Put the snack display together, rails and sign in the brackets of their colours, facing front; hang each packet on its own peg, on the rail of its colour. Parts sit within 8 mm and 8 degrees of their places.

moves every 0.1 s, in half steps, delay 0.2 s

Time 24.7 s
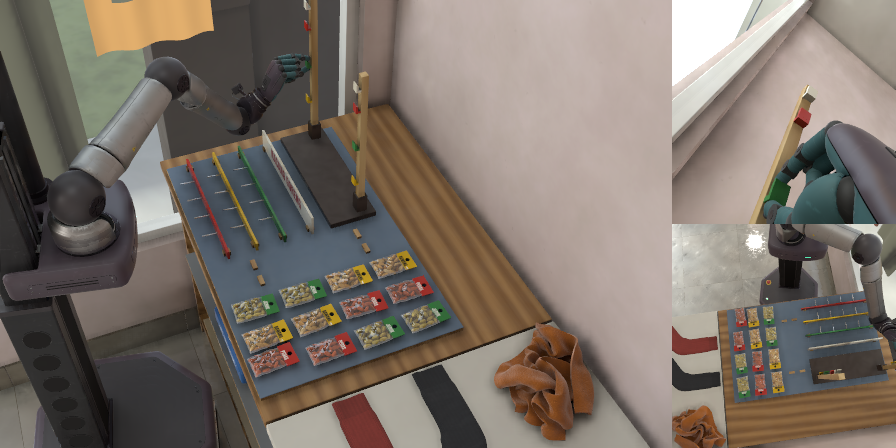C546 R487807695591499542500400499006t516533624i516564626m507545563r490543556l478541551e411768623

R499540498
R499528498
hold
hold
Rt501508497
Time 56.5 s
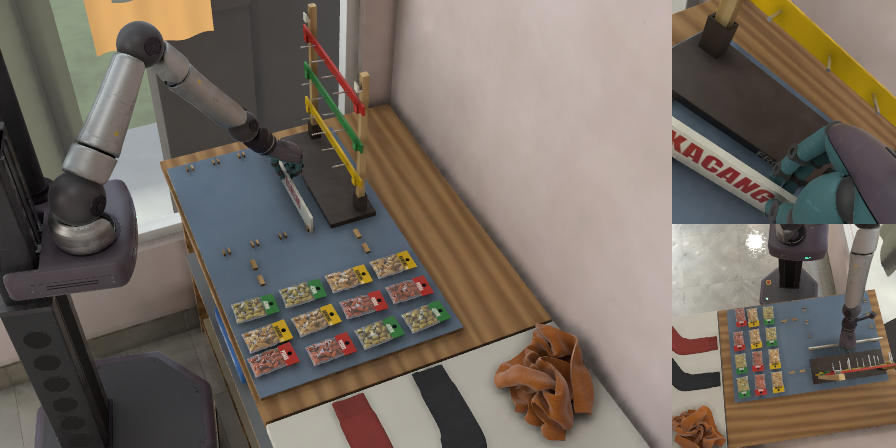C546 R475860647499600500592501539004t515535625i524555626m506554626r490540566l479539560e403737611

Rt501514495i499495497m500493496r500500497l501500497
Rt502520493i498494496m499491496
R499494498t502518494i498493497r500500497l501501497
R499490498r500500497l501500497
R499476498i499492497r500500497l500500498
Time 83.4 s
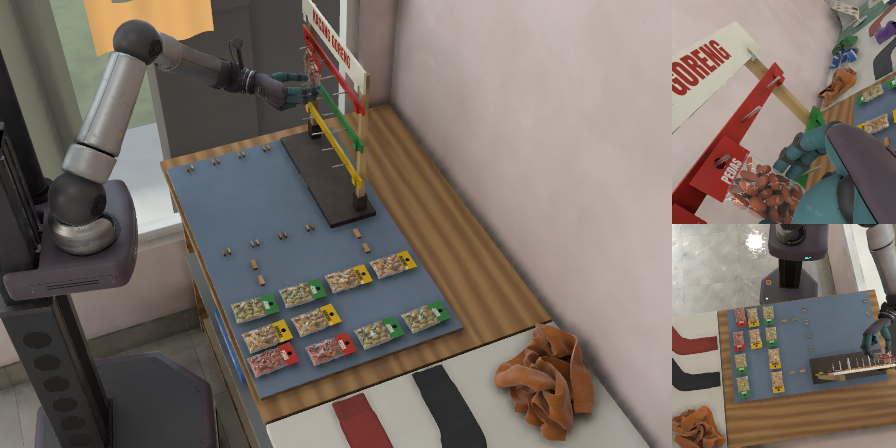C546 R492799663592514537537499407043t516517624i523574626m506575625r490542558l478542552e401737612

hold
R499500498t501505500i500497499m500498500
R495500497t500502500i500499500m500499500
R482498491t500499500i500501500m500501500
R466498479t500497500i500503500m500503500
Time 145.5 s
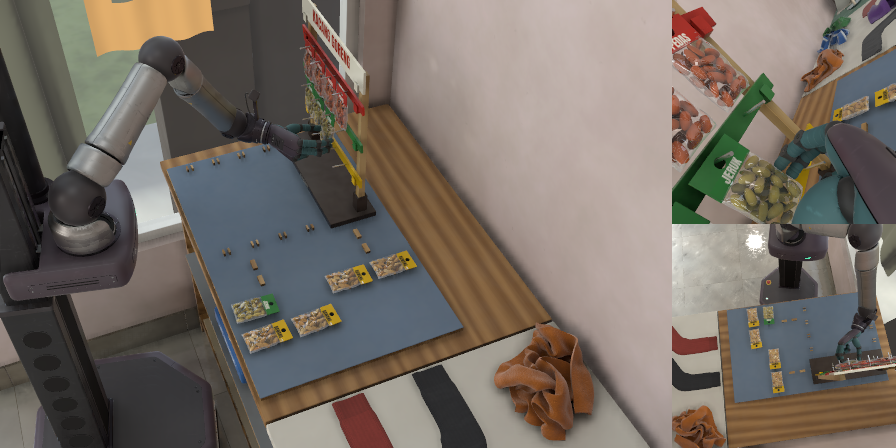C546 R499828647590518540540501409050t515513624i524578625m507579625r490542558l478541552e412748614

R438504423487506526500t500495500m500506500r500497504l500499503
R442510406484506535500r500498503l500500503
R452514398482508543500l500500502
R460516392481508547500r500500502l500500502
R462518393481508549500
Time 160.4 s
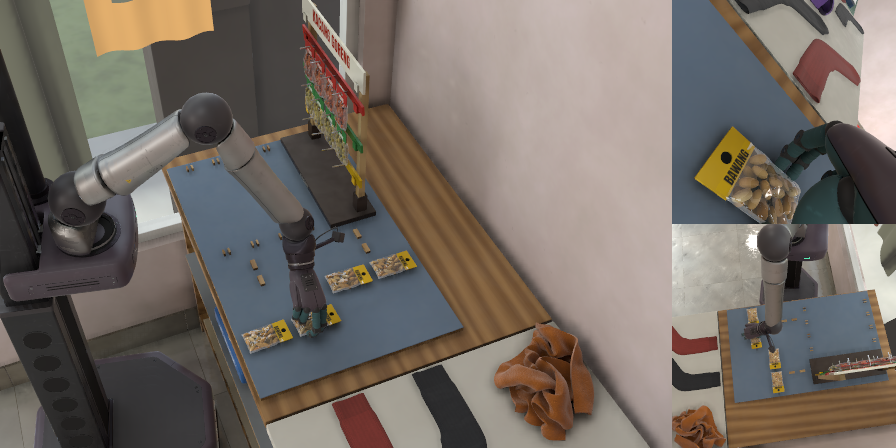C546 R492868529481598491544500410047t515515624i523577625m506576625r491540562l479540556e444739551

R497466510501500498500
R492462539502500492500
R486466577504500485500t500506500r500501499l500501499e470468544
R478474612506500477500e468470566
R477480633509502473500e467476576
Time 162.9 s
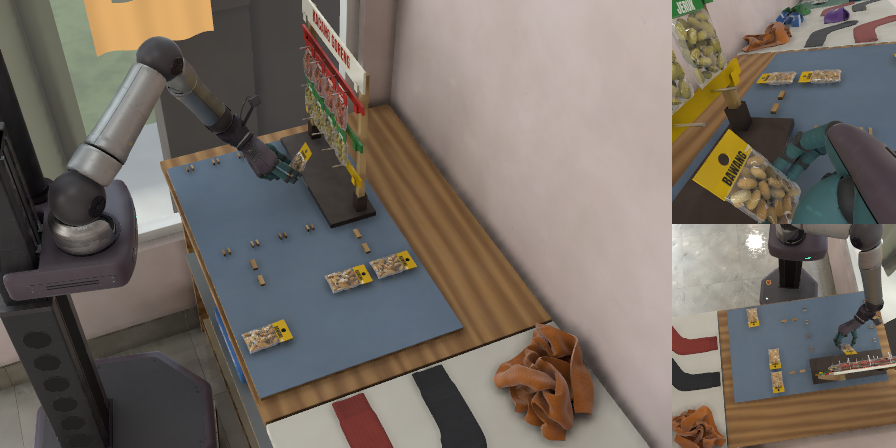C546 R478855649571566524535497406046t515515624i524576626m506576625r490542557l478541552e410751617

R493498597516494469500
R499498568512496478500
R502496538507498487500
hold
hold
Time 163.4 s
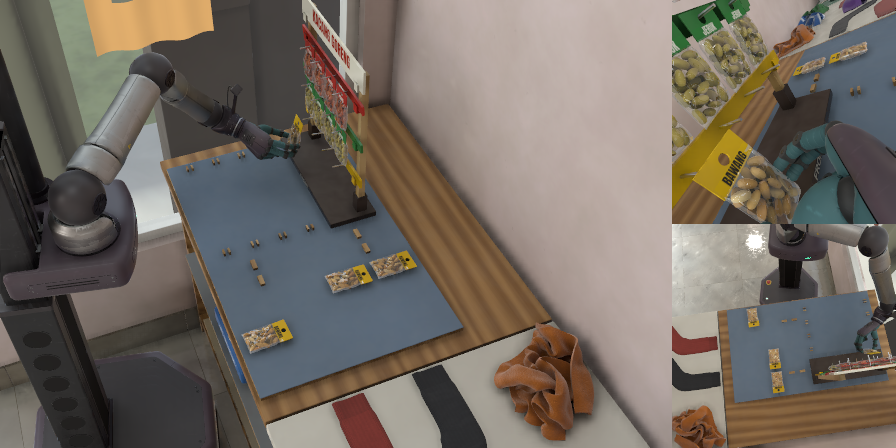C546 R477854673584542534538500407046t515515624i524576626m506576625r490542557l478541552e402768627

Rt502508499i499496499m500496500
hold
hold
R506502502503498495500
R513504506504498491500
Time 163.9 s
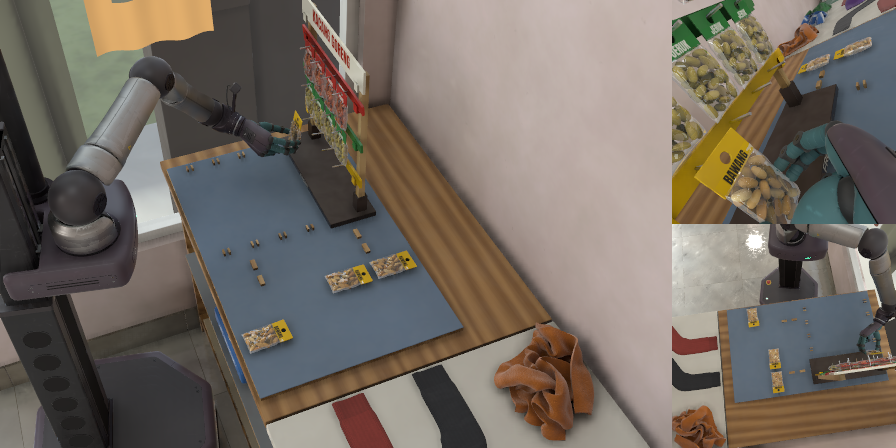C546 R477853676585539535538500408046t516515624i524576625m506575626r490542557l478541552e401771628

R521506508504498491500
R525504509
R528504510
R528506510501500498500
R530506510t499508499m500497499
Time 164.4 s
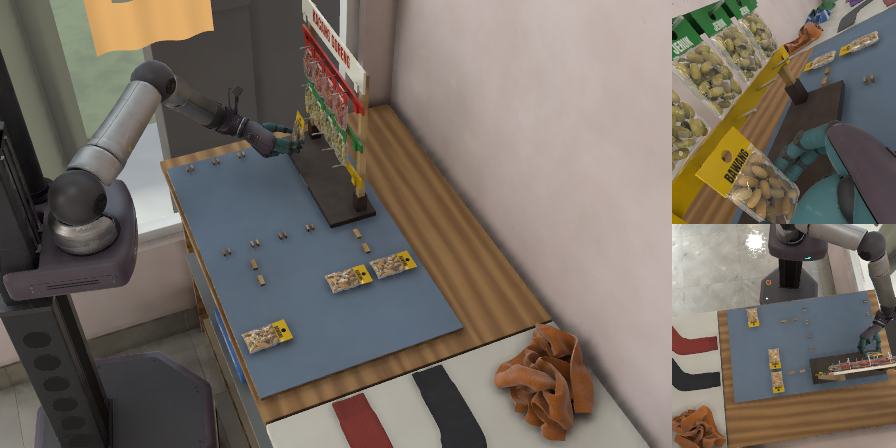C546 R480854677586535537539500408046t516515624i524576625m506575626r490542557l478541552e402774629

R527506509e508530500
R519502505e501522502
hold
hold
hold
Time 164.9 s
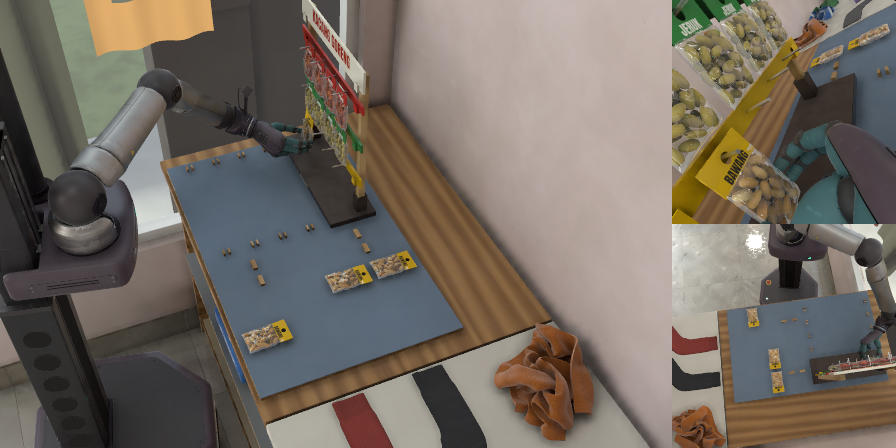C546 R486856680586534537539500408046t515515624i524576625m506575626r490542557l478541552e404780628

R499500498t501506500i500497500
R495500497t500502500i500499500m500499500
R480500490t500499500i500501500m500501500
R464496478499500502500t500497500i500503500m500504500
R465492451493500511500t500495500i500505500m500505500
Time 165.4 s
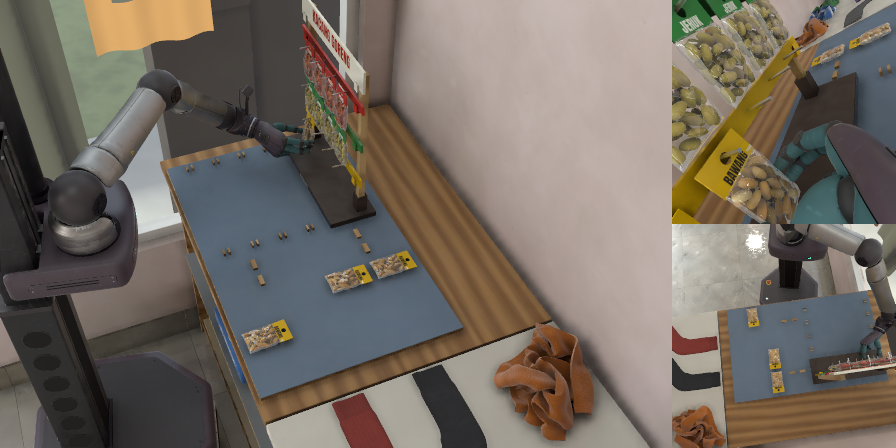C546 R486856680586534537539500408047t515514624i524577626m506576626r490542557l478541552e403780629

R479488422487502519500t500490500i500511500m500512500r500499504l500500502
R506486392479502532500t500493500i500509500m500510500l500499503
R523486374477502539500
R536486363476500543500m500501500r500500502
R537490359478498546500r500500502l500500502e557400426
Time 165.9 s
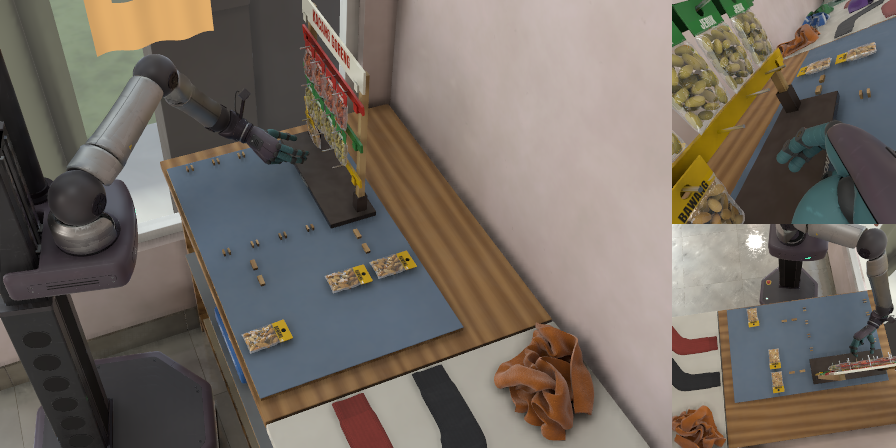C546 R483855667582547533539498408068t515505625i524588626m506588626r490541561l478540555e404768626

R539492355479496546500r500500502e557408418
R539494355481496549500r500500502e557416412
R539494353483496549500r500500502l500500502
R539496355485496548500r500500502
R537496353485496548500
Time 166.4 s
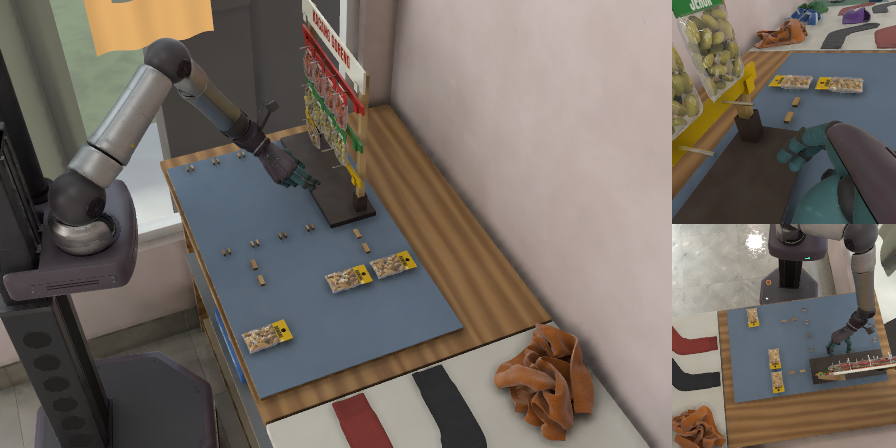C546 R490855637561575525542497409069t515505624i524588626m506588626r490541564l478540557e416747611

R539498355485498548500r500499501l501500501
R539498355485500548500r500499501
R540500356483500547500
R540500356481502547500l500499501
R542500356481502547500e553508409
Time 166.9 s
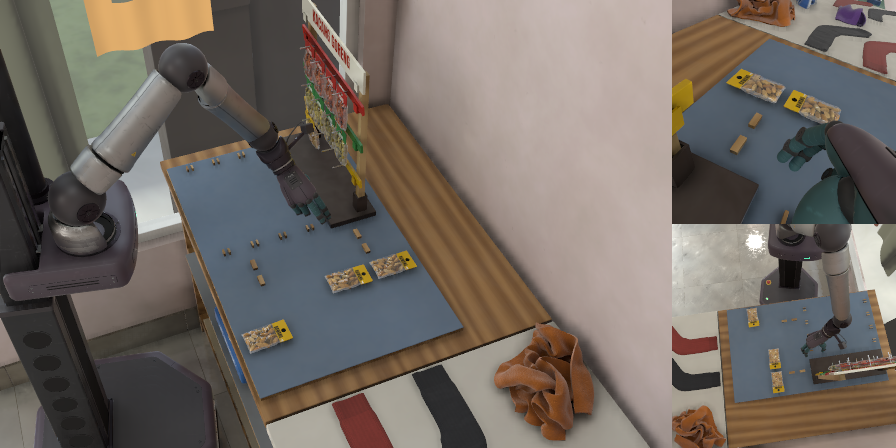C546 R497855607532593517544502410069t515505624i524588626m506588626r490540566l479540559e429736589

R544500357479504546500e553520419
R546502359479504546500
R546504365478506544500
R543508377479506540500
R534510403481504532500
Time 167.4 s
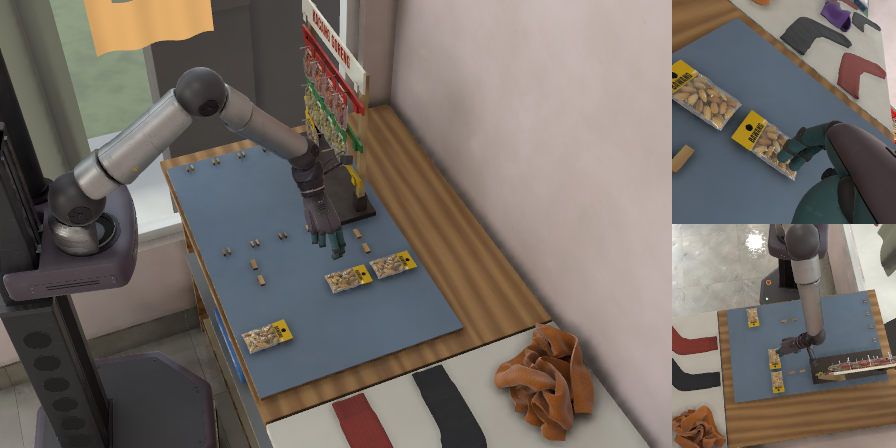C546 R506856578500600503541503409069t515505624i524588626m506588626r490540566l478539560e440738570

R524514432486502523500
R512510462
hold
hold
hold
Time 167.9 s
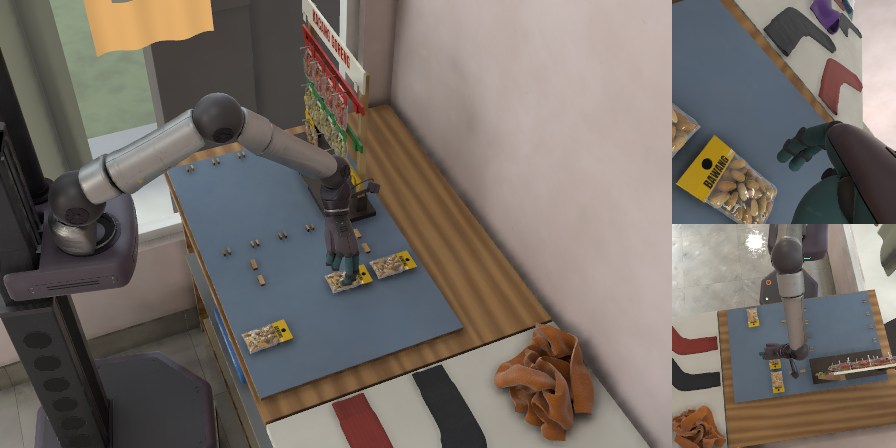C546 R511858561481598492538500407069t515505624i524588626m506588626r490540566l478539560e448747562

hold
hold
hold
hold
hold
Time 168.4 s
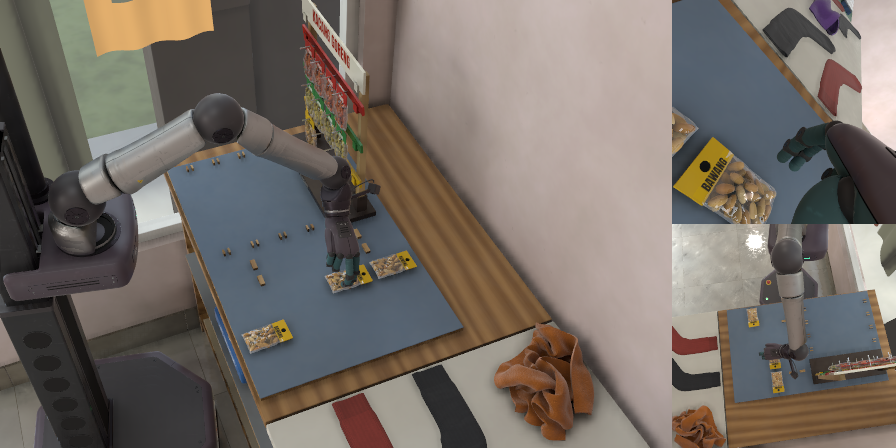C546 R511858561481598492538500407069t515505624i524588626m506588626r490540566l478539560e448747562

hold
hold
hold
hold
hold
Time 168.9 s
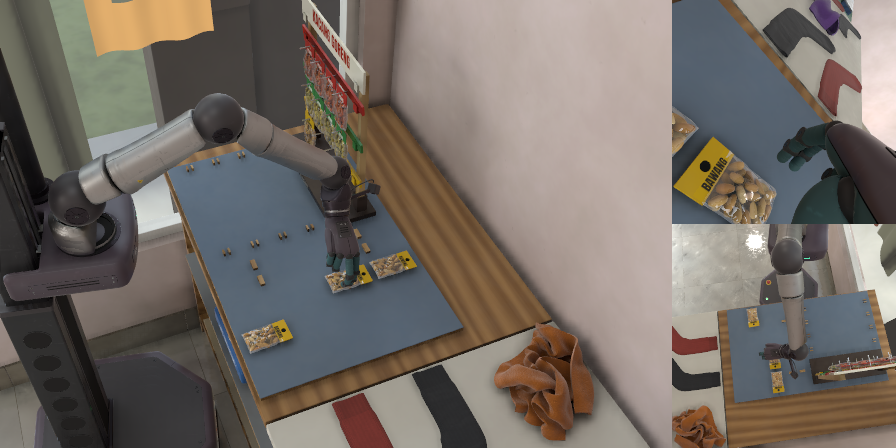C546 R511858561481598492538500408069t515505624i524588626m506588626r490540566l478539560e448747562

hold
hold
hold
hold
hold
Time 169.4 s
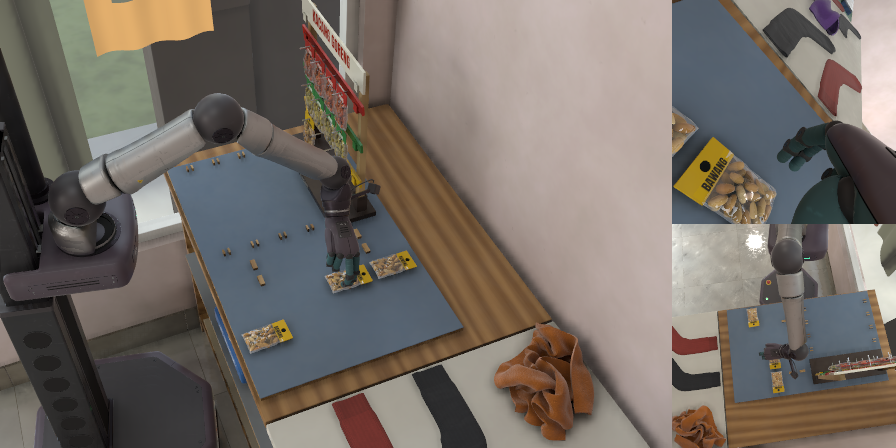C546 R511858561481598492538500408069t515505624i524588626m506588626r490540566l478539560e448747562

hold
hold
hold
hold
R500518500t500505500i500496500m500495500
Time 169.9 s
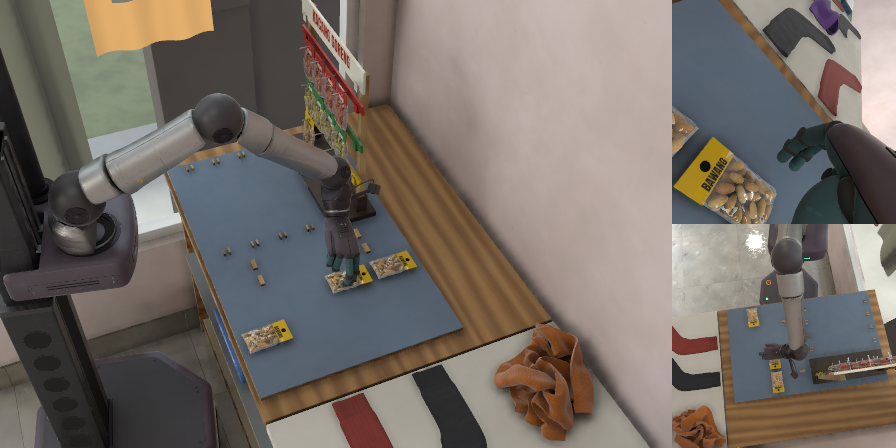C546 R511858561481598492538500408069t515505624i524588626m506588626r490540566l478539560e448747562

R499536502500502500500
R499552502i500496500m500495500
R499552502t500504500i500495500m500494500
R498536499t500504500
Rt500504500i500495500m500494500
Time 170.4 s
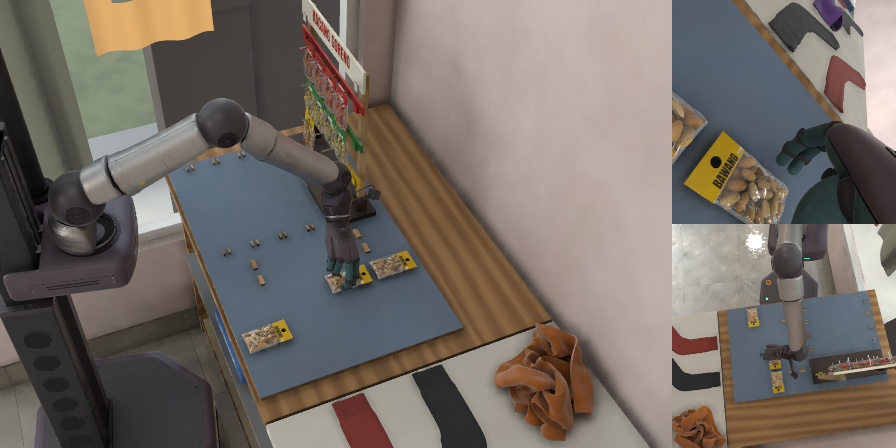C546 R511864561481598492537500407059t515509624i524584626m506583626r490540566l478539560e450751563

Rt500504500i500495500m500494500
Rt500499500i500495500m500499500
Rt500503500i500499500m500498499l501500499
Rt501508499i500498499m500497498r500500498l501501498
Rr500500497l501500497
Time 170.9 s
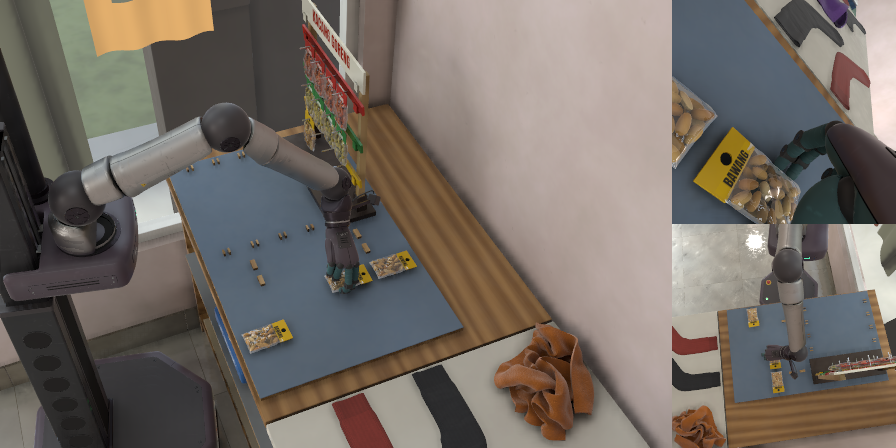C546 R511868561481598492537500407051t515511625i524578626m506577626r490540566l478539560e451754563

Rt501508499i499497499m500496499r500500497
Ri499496500m500495500r500500497l500500497
Rt500507500r500500497
R499496498r500500497l500500498
R499492498i500497500r500500497l500501498e497496505
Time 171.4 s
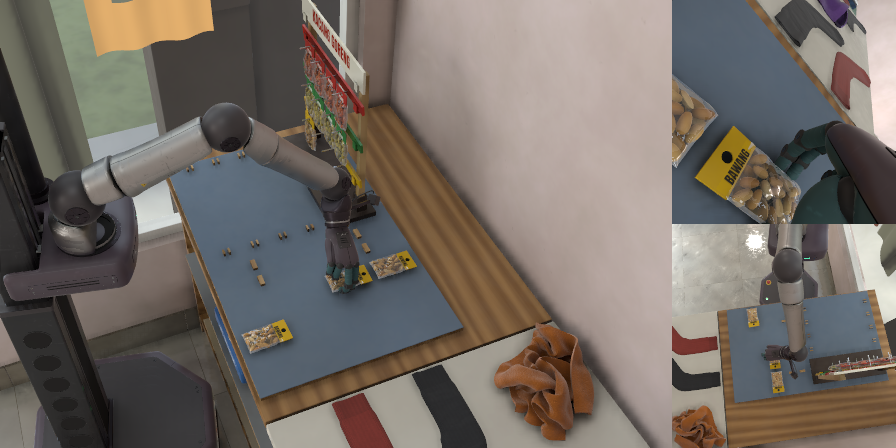C546 R511868561481598492537500407048t515514624i523578625m506576625r490540562l479539556e451754563

R499480498
R497466503501500498500
R485456525503500488500r499501499l500501499
R471452554506498479500
R457458586509498467500
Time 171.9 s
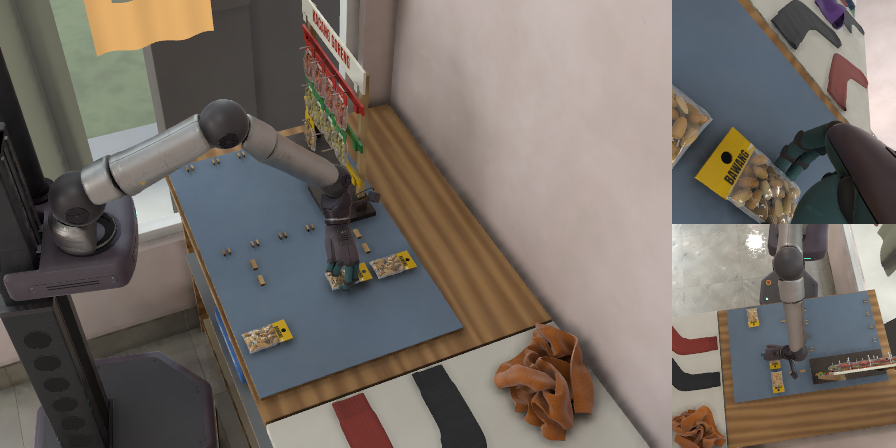C546 R511864561481598492537500407047t515514625i524577625m506576626r490540559l479540553e450752564

R449468606513498460500t499506499r500502499
R443478619514498456500e441450575
R442484623514498454500
R439488627514498454500
R442492625516498455500
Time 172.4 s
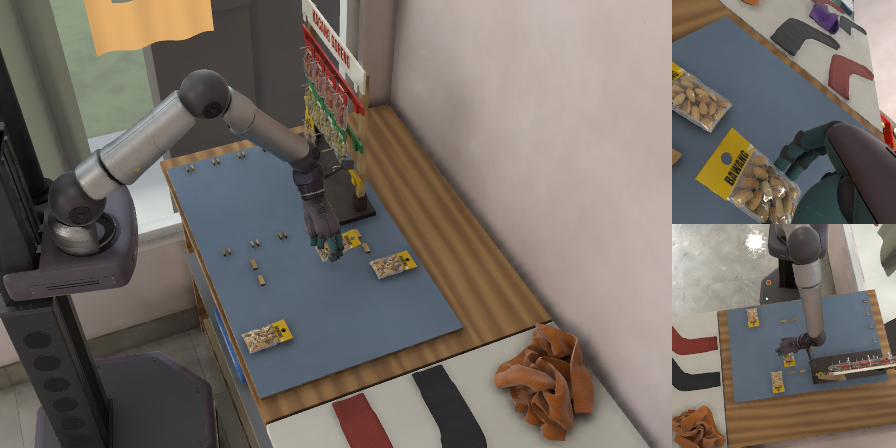C546 R503858581506600499538497408047t515514624i524577625m506576626r490542557l478541553e441740572

R444494626516500455500
R448494625517500453500
R451496623517500453500e437520597
R454496620517498453500
R456498619518498455500
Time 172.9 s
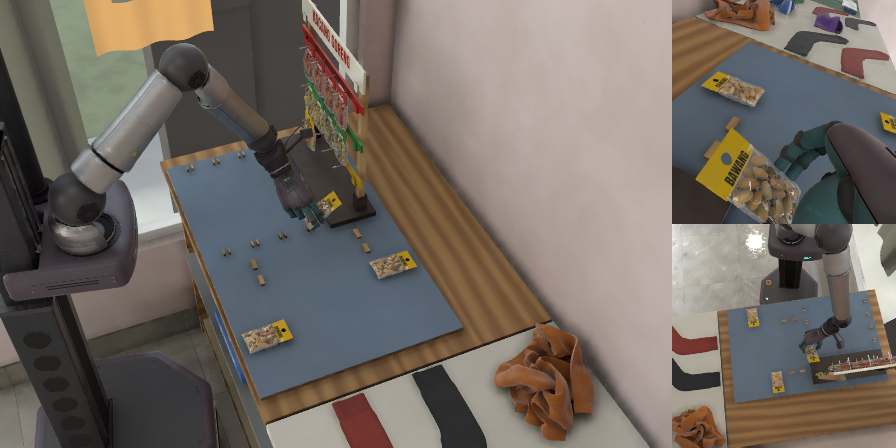C546 R493856608538592510538494407047t514514624i524577625m506576626r490542557l478541553e429737590

R459498615518498455500
R464498611520498456500
R467498607520498456500
R470500604522498456500
R473500602524498457500t501507500
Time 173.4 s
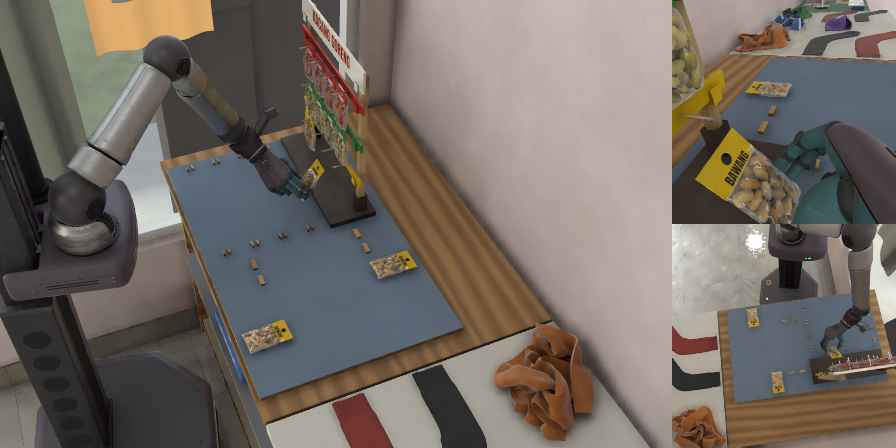C546 R486855632565573521537494407047t514514624i524577625m506576626r490542557l478541553e416744608

R480502598524496457500e448574565
R486502593525496461500e452574558
R496502576521496468500
R504500555514496477500
R509500529
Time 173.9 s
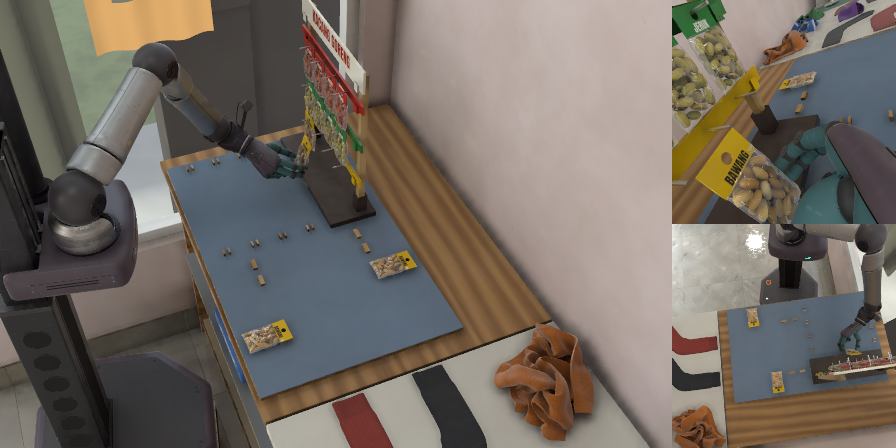C546 R482855654582547532537498407047t515515625i524577625m506576626r490542557l478541553e406757622

R505498512503498495500
hold
hold
R510500503500498500500
R523502508501498498500
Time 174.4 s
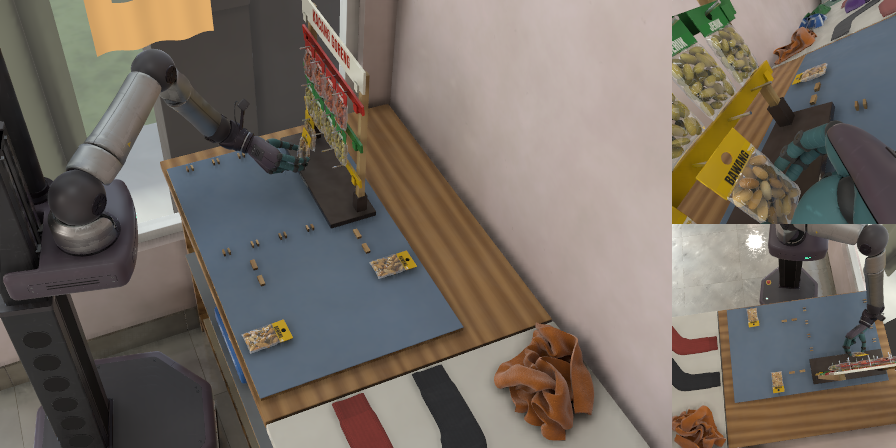C546 R484854660585539536539500408047t515515625i524577625m506576626r490542557l478541553e404764625

R532502513
R536502514
R536502514500498500500
R534504511
R525502509
